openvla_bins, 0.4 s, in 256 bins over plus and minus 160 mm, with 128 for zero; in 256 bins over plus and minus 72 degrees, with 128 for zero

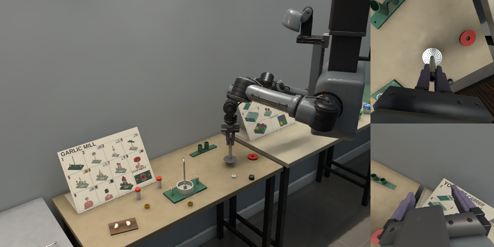R 333 -173 2154, -46 26 85, 35 -82 45, 94. L 241 101 2001, 4 90 43, 98 4 -18, 17. Base. Camera 1919, -4 -90 -43

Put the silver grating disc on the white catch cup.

128 128 128 128 128 128 255 81 115 61 127 109 119 1 128 128 128
